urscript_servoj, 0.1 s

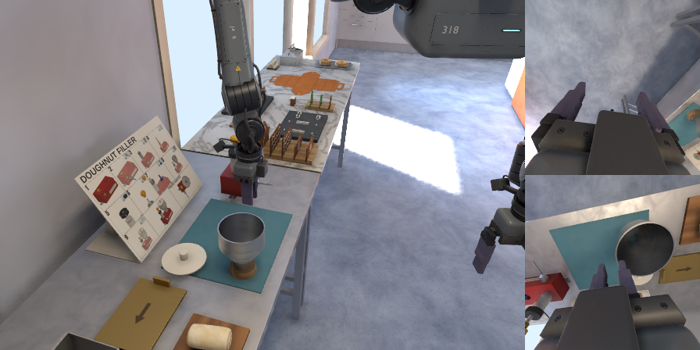R joints -22 103 -45 114 -23 -10 29, 178 -527 210, -1 0 -100, 97 -26 -1, 24. L joints 19 -7 -36 88 19 -107 18, 464 -6 271, 0 0 -100, 0 -100 0, 94. Torso joints 722. Base. Camera 1027 -455 827, -84 -4 -54, -5 100 0
servoj([-0.3819, 1.8026, -0.7830, 1.9929, -0.3989, -0.1737, 0.5101]) # right
rq_move(191) # right
servoj([0.3232, -0.1167, -0.6348, 1.5305, 0.3366, -1.8749, 0.3152]) # left
rq_move(0) # left
set_torso([0.722])
set_base([0.000, 0.000, 0.0000])

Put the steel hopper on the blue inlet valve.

servoj([-0.3782, 1.7832, -0.7597, 1.9733, -0.4283, -0.1710, 0.5055]) # right
set_base([0.000, 0.000, 0.0001])
